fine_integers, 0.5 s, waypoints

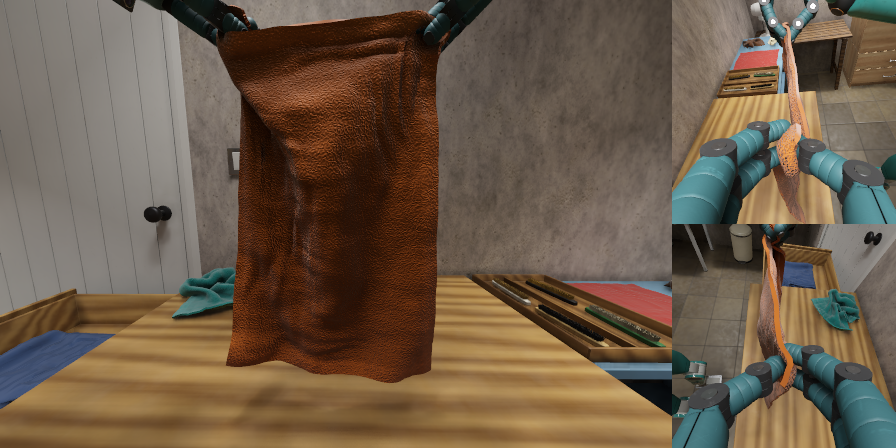R 457 -103 1261, 13 71 -70, 98 0 18, 0, tips 0 -7 145, 12 5 147, -12 6 148. L 456 99 1259, 10 -84 -53, -98 0 -18, 0, tips 0 9 145, 12 -2 146, -12 -1 147. Base. Head 0 9. Camera 201 -1 1101, 99 0 -15, 0 -100 0
45688,-10295,126062,-17417,-18791,-9149,0,0,-684,14542,1152,454,14664,-1151,601,14794,45607,9888,125863,15700,-17400,10563,0,0,880,14491,1151,-216,14650,-1152,-65,14665,0,0,0,-4,1516

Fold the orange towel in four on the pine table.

45692,-10220,126084,-17415,-18798,-9136,0,0,1994,12891,1152,-1582,13498,-1152,-1825,13440,45611,10027,125863,15707,-17320,10625,0,0,-1714,12953,1152,1905,13388,-1151,2069,13363,0,0,0,-74,1516
